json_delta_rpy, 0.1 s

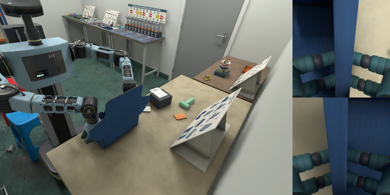R 547 -4 817, 0 0 -100, 2 100 0, 4, tips 19 -11 106, 19 9 105, -19 9 106, -19 -11 106. L 550 230 816, 0 0 -100, 1 100 0, 4, tips 19 11 107, 19 -9 106, -19 -9 105, -19 10 106. Base. Camera 1045 -247 1460, -50 64 -58, 75 65 7

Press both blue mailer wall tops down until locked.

{"right": {"position": {"x": -0.2, "y": -3.5, "z": -2.9}, "rotation": {"roll": -2.3, "pitch": 0.0, "yaw": 0.0}, "grip": 0.06, "thumb": {"thumb_x": 0.0, "thumb_y": -2.1, "thumb_z": -1.0}, "index": {"index_x": 0.0, "index_y": 2.1, "index_z": -1.0}, "middle": {"middle_x": 0.0, "middle_y": 1.1, "middle_z": 0.1}, "ring": {"ring_x": 0.0, "ring_y": -3.1, "ring_z": 0.0}}, "left": {"position": {"x": -0.1, "y": 3.2, "z": -2.9}, "rotation": {"roll": 2.5, "pitch": -0.1, "yaw": 0.0}, "grip": 0.06, "thumb": {"thumb_x": 0.0, "thumb_y": 2.0, "thumb_z": -1.0}, "index": {"index_x": 0.0, "index_y": -2.2, "index_z": -1.0}, "middle": {"middle_x": 0.0, "middle_y": -3.2, "middle_z": 0.1}, "ring": {"ring_x": 0.0, "ring_y": 1.1, "ring_z": 0.0}}}
